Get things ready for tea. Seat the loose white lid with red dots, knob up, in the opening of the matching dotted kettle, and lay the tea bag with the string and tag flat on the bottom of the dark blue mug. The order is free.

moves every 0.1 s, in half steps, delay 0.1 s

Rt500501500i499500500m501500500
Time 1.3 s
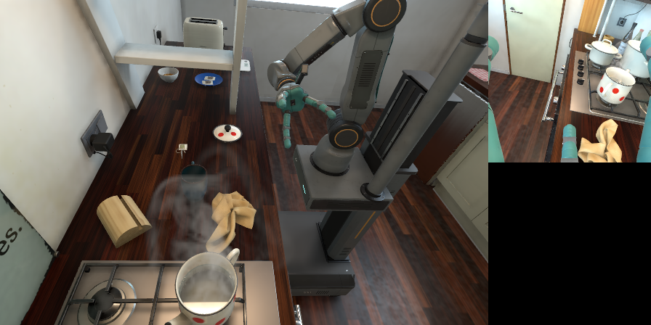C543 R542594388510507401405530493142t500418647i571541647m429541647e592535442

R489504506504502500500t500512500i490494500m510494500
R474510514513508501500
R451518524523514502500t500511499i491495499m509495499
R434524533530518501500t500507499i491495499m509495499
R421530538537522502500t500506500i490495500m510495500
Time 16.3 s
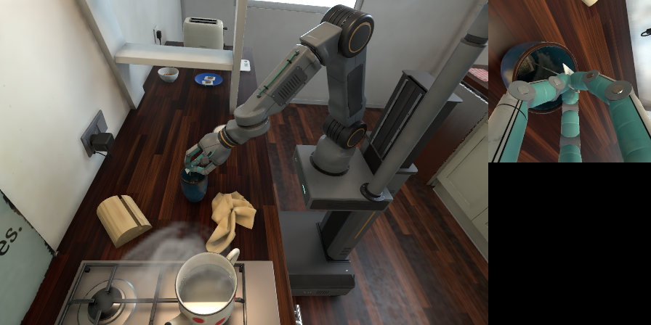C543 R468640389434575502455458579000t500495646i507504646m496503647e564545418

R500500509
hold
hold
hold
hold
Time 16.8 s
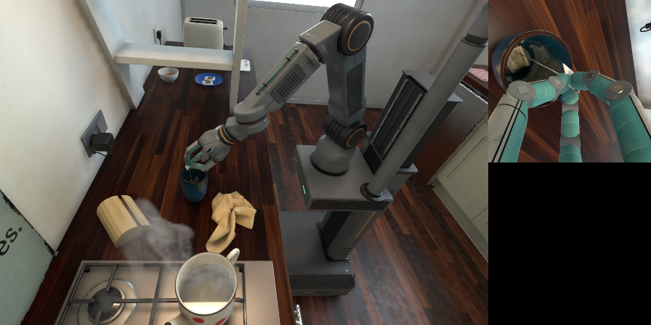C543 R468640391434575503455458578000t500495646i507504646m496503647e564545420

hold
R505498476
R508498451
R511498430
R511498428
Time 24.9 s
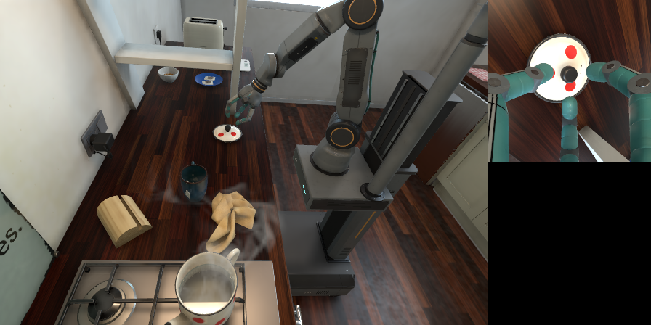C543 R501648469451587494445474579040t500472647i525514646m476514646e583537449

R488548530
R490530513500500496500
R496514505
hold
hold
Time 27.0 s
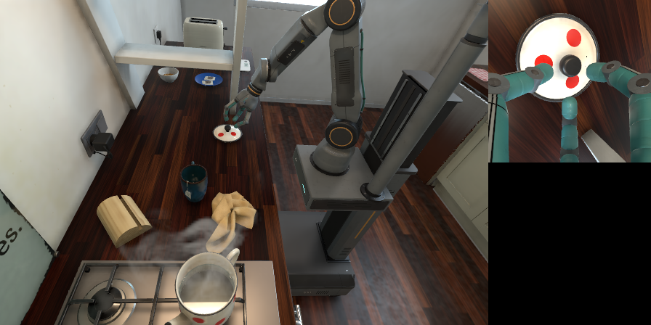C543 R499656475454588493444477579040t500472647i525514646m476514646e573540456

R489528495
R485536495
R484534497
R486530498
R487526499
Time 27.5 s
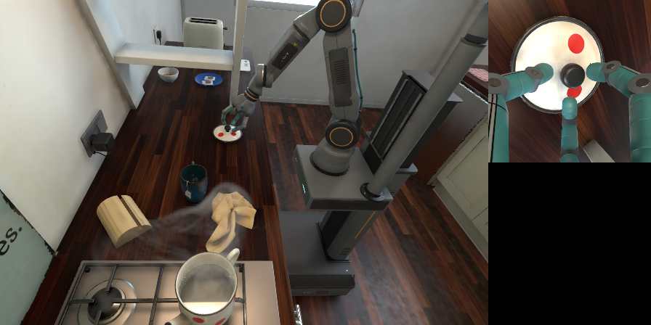C543 R497661474454588493444477579040t500472647i525514646m476514646e568542457

R492518498
hold
R500502500
Rm499499501
hold
Rt500504500i496498500m502497501
Rm503497500
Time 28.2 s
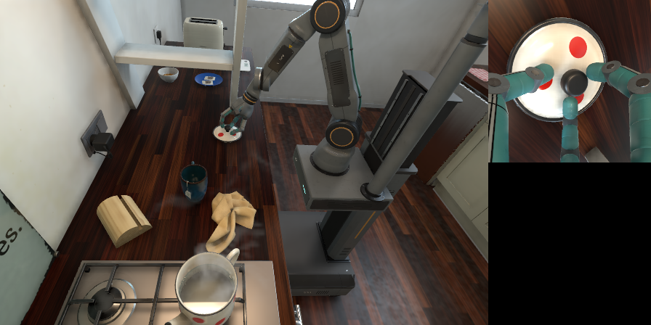C543 R495664473454588493444477579039t500473646i524514646m477514646e564544459

Ri496498500m503497500
Rt500504500i500501500m504497500
Rt500504500m503497500
Rt500504500m503497500
Rt500504500m503497500
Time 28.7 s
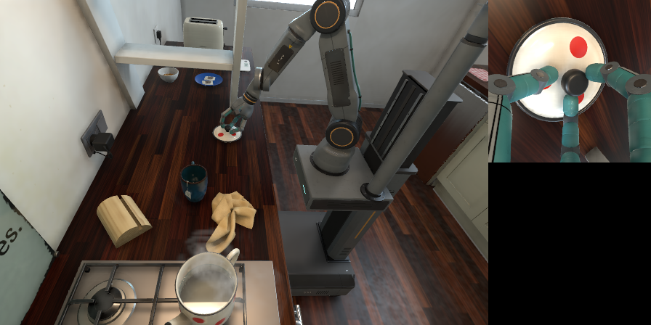C543 R495664473454588493444477579032t500478646i523514647m481513646e564544459

Rt500504500m503497500
Rt500504501m503497501
Rt500504501m503497501
Rt500504501i500499500m501498501
Rt500505500m499499500
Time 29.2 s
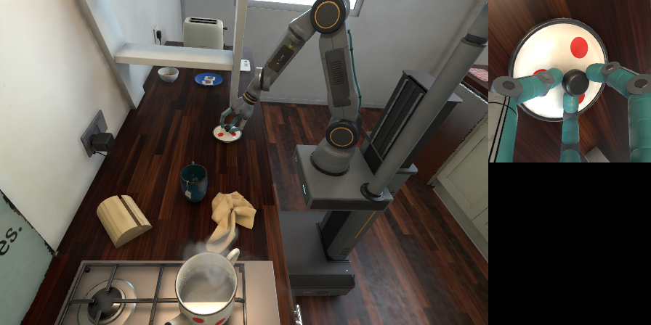C543 R495664473454588493444477579025t500484647i524514647m485510647e564544459

Rt500506497i492495497m508494496
Rt500516491i477487488m522485486
Rt500524483i465480476m533479473
Rt500526482i463479473m534479470
R500494500t500523485i465482477m531482475
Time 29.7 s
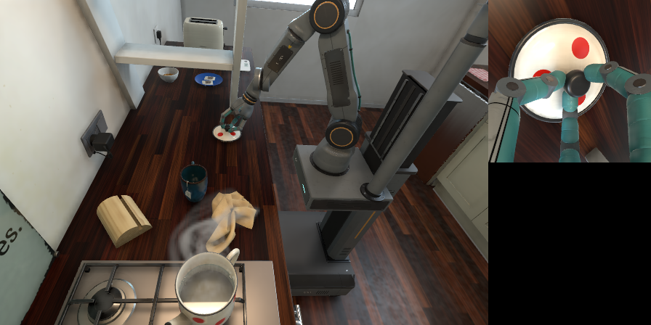C543 R495665474454588493444477579019t500488645i522512646m488508646e564544459

R499474497t500517490i472486484m525487483
R500450491m524487483
R500424471500496500500
R501408450500492500500t500518489i471485482m526487481
R504400429500490500500t500521487i467483479m529485478
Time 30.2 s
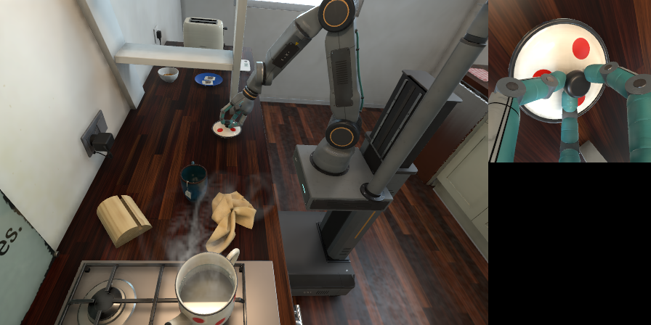C543 R495656471454588493443477579018t500488645i522513646m488507645e569541456

R503398418500490500500t500523485i465481476m532484474
R504404407500488500500t500524483i463480474m534483472
R503412400500486500500t500524484
R505424390500484500500i463481474
R506432384497484501500
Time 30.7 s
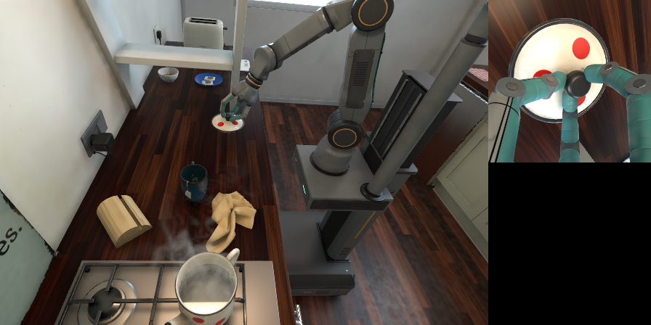C543 R496636452454588489436476573018t500489645i522513646m488508645e586536445

R505446376497484501500
R504458374498484499500
R504470369498482499500
R504480367498482499500
R505486366497482501500m534484473
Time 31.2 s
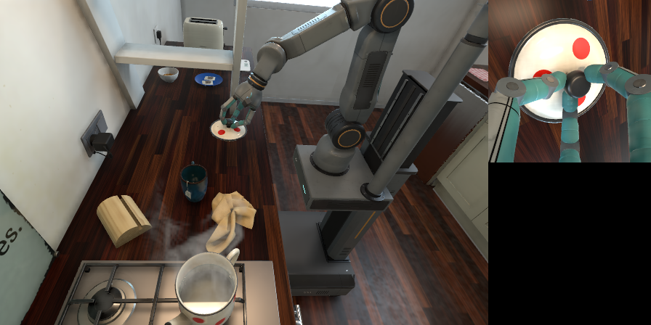C543 R497626425456588484428476565018t500489645i522513646m488508645e594535440

R505490366498482499500
R505492366498480499500
R503492365498480499500
R504492363497480501500
R506492364498482499500
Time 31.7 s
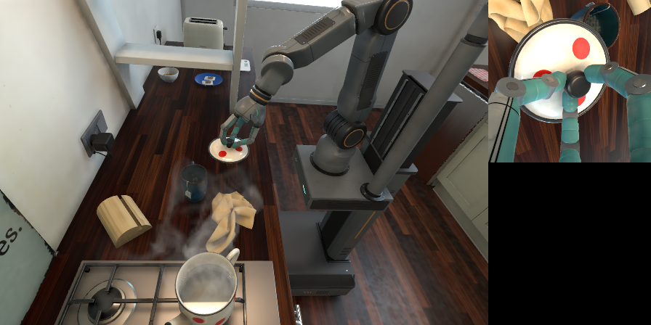C543 R498623396458588479420476555018t500489645i522513646m488508645e591535437

R506490364498482499500t500523485i462481473m534485472
R505492366498482499500
R505492366497480501500
R505492366497480501500
R505492366498482499500
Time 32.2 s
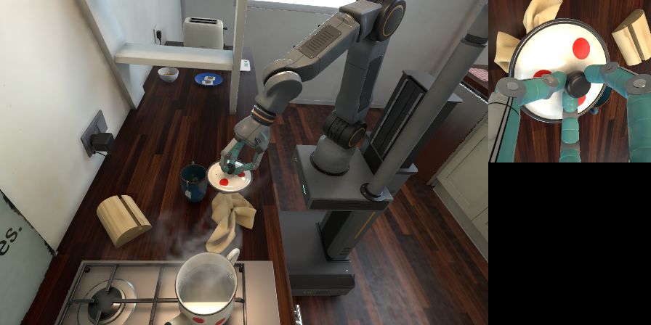C543 R500622370461588474414476545018t500489645i522513646m488508645e584537428

R505492366498482499500
R505492366498482499500
R504490367498482499500
R504490367498482499500
R504490369498482499500t500522486i462481472m535485472
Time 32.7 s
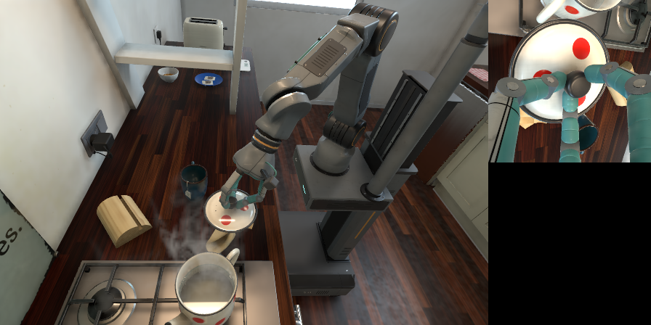C543 R501620337466589469409476533018t500489645i522513646m488508645e575542414

R505490372497482501500
R505490381497482501500
R505492403497486501500
R504494429497490501500
R503494461
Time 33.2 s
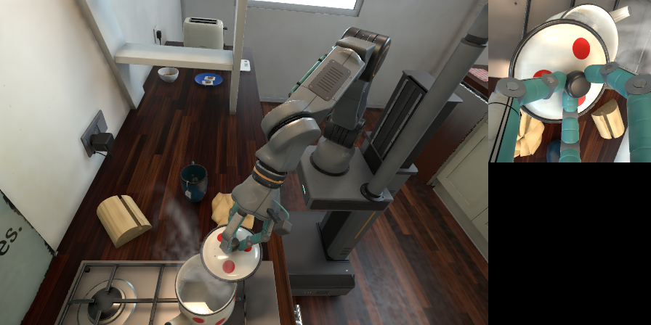C543 R502619312470589465405476522018t500489645i522513646m488508645e569551397

R501496483
hold
hold
R501496503500498500500t501521486m535486472
hold
hold
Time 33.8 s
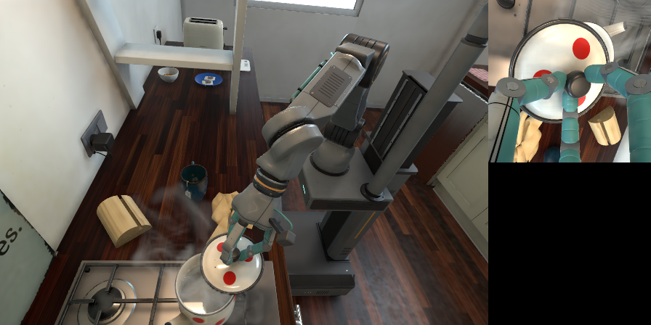C543 R503618308470588463405476520018t500489645i522513646m488508645e568553394

hold
Rt501521487i462482473
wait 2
R500496504
hold
Rt501520488m536487472
hold
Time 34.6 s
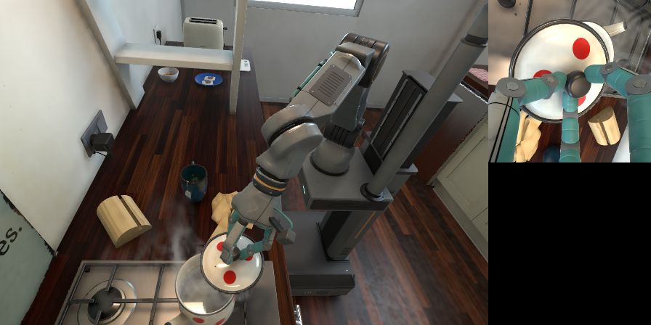C543 R503618308471588463405476520018t500489644i522513646m488508645e567553394

hold
R481504493
R461510484
R440520477
R435526474501500498500
R449532481
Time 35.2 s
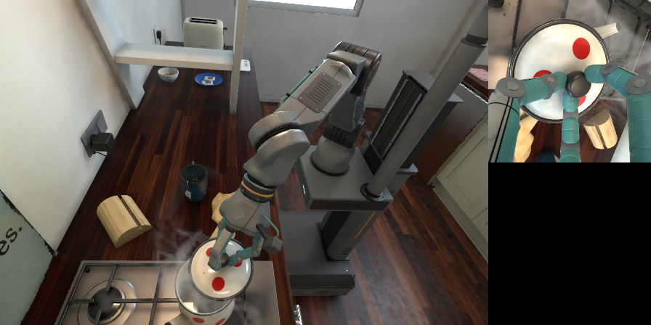C543 R496620305471588464405476520018t500489644i522513646m488508645e564557391

R470536488
R488532497t501519489
R497526501
R499520502
R501518503
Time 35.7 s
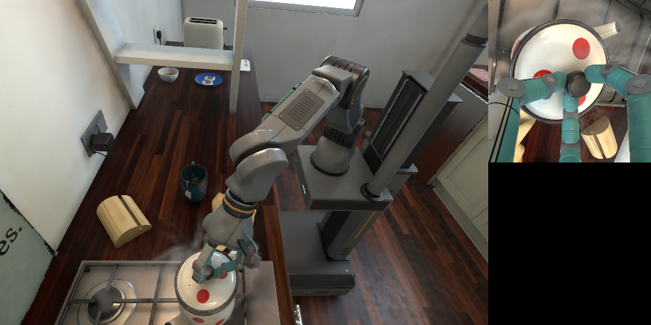C543 R491628302471589464405477519018t500489645i522513646m488508645e558564386

hold
R501504503
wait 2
Rt500510495i478490489m520492488
Rt500501500i499500500m501500500
R499496502t500498500i502501500m498501500
R499496502t500496500i503502500m497502500
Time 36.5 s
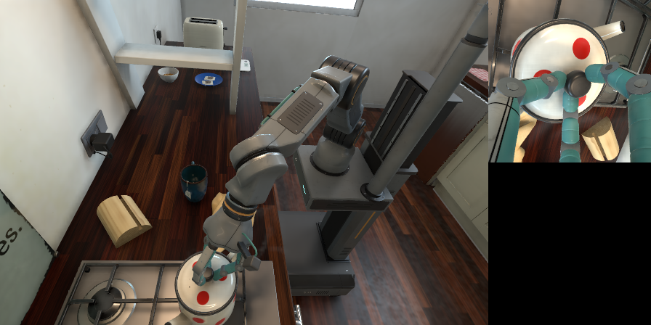C543 R491629302471589464405477519019t500488645i523513646m488509646e558564386

R500494500t500485500i508504500m489506500
R500490500t500482501i509505500m487507501
R506476507t500486501i506503500m486506501
R512460517t500495501i499499500m494502501
R521434530i494497500m499500500
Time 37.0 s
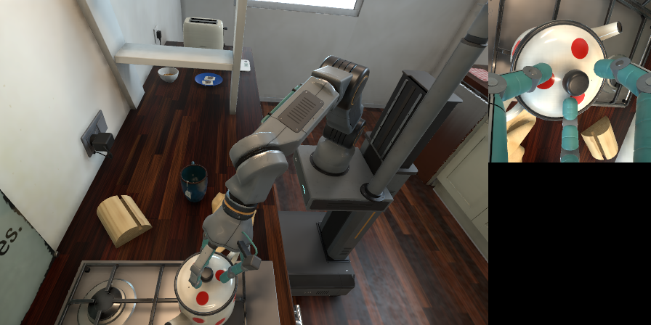C543 R491627303471589464405477519049t500470646i532518646m474516646e558564386

R527416537i493496500m502499500
R532406541
R532408539
R527422532
R519442525
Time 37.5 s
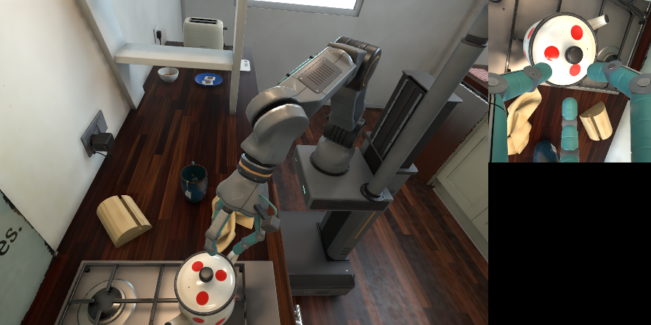C543 R497610310471588464405477520042t500471646i525514646m475515646e564556393

R510466516
R505482509
hold
hold
R501498503
